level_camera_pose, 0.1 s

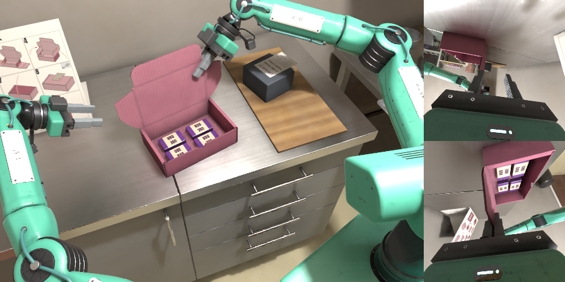R -67 611 762, -62 67 -40, 52 -3 -85, 2. L -336 652 648, 74 50 46, -53 0 85, 48. Base. Camera 786, -3 76 64, 100 4 0
R483653441438567460552497415002 L416663412574550546447500585048 B500500500

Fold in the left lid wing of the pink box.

R483653441438567460552497415000 L417663413574548546447500585048
